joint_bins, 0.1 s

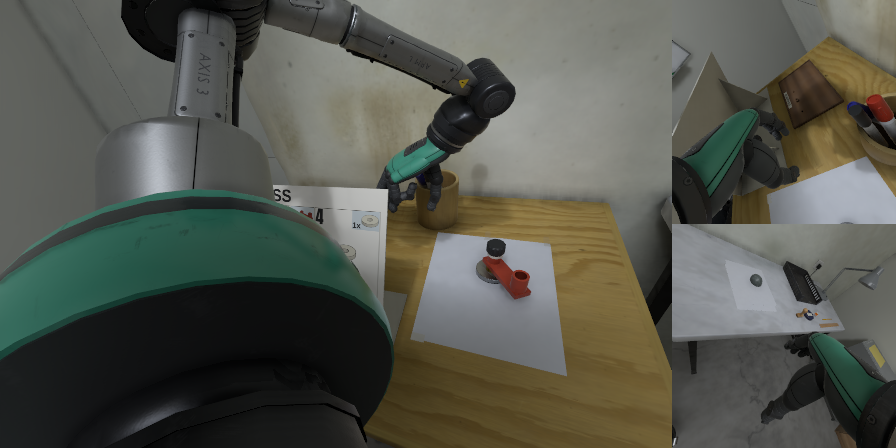R joints 51 121 -19 133 104 -58 33, 409 -331 265, 0 0 -100, 100 0 0, 96, tips 15 -12 123, 21 106 124, 4 106 125, -13 107 122, -28 104 102. L joints -8 132 -3 106 -72 91 -25, 384 488 132, 0 0 -100, 74 -67 0, 51, tips 15 -14 124, 24 -79 125, 6 -80 125, -10 -41 66, -22 -39 60. Torso joints 174. Base. Head 67 32. Camera 129 82 463, 21 78 -59, 90 -39 -20

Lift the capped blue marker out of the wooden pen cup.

129 128 127 128 128 128 128 255 128 128 128 128 128 128 128 128 128 128 128 128 128 128 128 138 129 125 132 122 128 122 129 128 127 128 128 130 128 128 130 128 128 128 128 128 128 128 128 128 128 128 128 128
